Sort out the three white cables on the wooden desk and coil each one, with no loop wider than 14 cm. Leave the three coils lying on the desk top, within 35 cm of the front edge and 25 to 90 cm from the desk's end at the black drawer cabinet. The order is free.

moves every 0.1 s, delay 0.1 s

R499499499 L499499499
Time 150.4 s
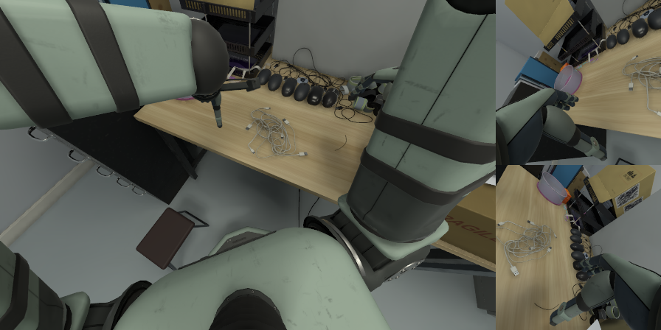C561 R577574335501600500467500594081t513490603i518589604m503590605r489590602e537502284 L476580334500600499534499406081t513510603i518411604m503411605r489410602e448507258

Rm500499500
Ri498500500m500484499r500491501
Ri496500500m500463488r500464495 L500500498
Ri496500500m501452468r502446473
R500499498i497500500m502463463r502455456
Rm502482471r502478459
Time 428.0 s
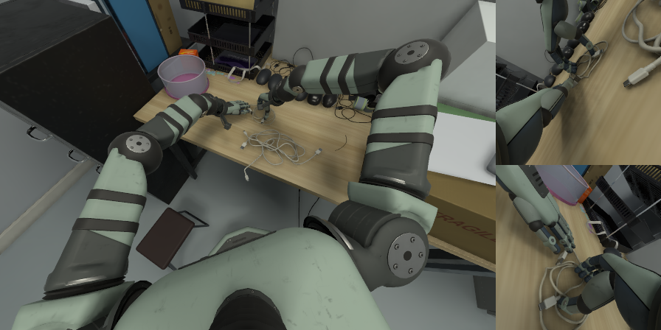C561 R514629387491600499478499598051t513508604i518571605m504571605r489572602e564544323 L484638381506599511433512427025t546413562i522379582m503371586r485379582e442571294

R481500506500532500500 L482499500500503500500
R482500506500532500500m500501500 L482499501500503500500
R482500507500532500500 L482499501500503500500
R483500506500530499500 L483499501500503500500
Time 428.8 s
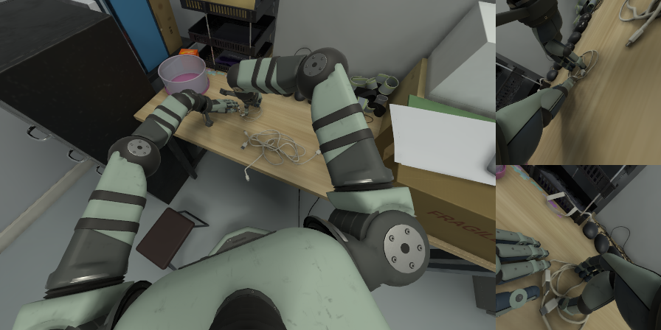C561 R503629392493600505547499588051t512508604i518571605m503571605r489572602e535549325 L473638383507599511428512431025t546413562i522379581m503371586r485379582e441574294

R501501499 L499499498i501499499
Li501500500
Rt501500500m501500500 Li501500499
hold
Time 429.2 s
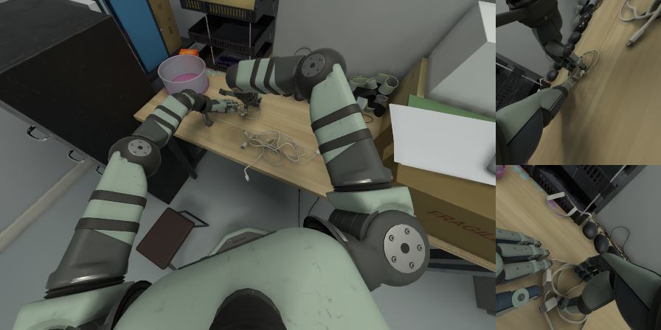C561 R502629392493600506547498588051t512507604i518571605m503571605r489572602e534549325 L473637383507599511428512431026t546413562i523378580m503371586r485379582e441574294

hold
Li500501501
Rt501500501 Li500500499
hold
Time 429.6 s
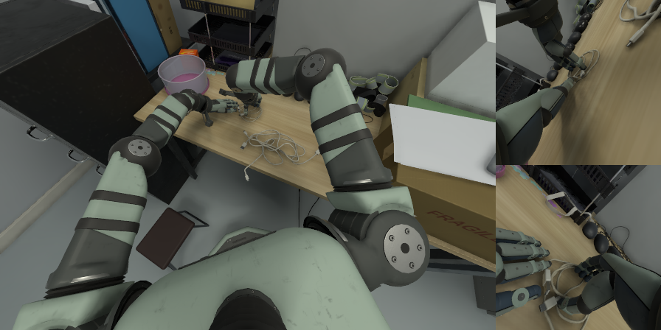C561 R502629392493600505547498588051t513507604i518571605m504571605r489572602e534549325 L473637383507599511428512431025t546413562i522380583m503371586r485379582e441574294

hold
Rt501500500
Rt501497500r500499500 Li501498497
Rt500502500i500497500m500498500r500496500
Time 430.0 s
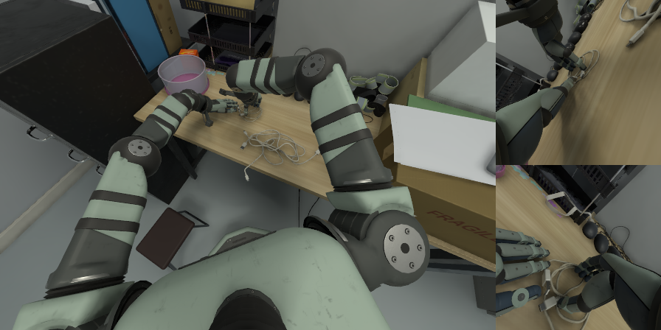C561 R502629392493600505547499588051t513508605i518571605m504571605r489572602e534549325 L473637383507599511428512431025t546413562i522381583m503371586r485379582e441574294

Rt500508500i500494500m500496500r500493500 Li501498496
Rt500511499i500493500 L498498497i501498496
Rt500510499 L494494495i501498496
Ri500496500m500495500r500494500 L489489492i501498495
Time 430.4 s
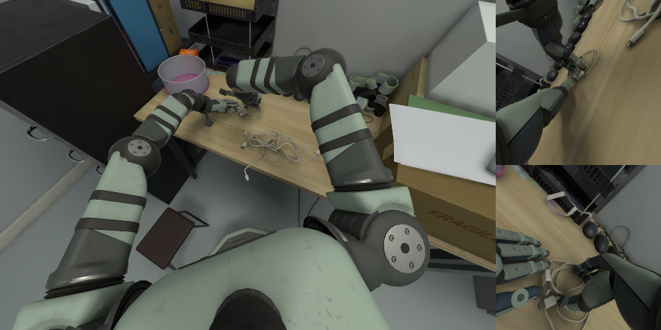C561 R502629392493600505547499588040t513514605i518565605m504569605r489566602e534549325 L472637383507599511428512431025t546413562i522380583m503371586r485379582e439573293

Ri500496500m500494500r500493500 L482487489i500498497
Rt501500500r500493500 L477488486i500498497e469488495
Rt500499500m500495500r500494500 L472489484i500501501
R500501500r500495500 L469489482
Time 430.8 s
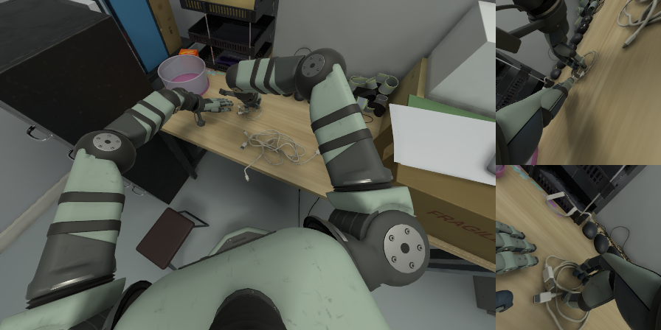C561 R503629392493600506547498588033t513517604i518561605m504564605r489561602e534550325 L464633378507599511428513431026t546413562i523378579m503371586r485379582e425566290

R499500505500497500500i500499500 L467491480
R498500509500495500500m500499500r501496500 L466491479
R497501511500494501500m500499500 L465492478
R497500511500494501500r500499500 L470493480
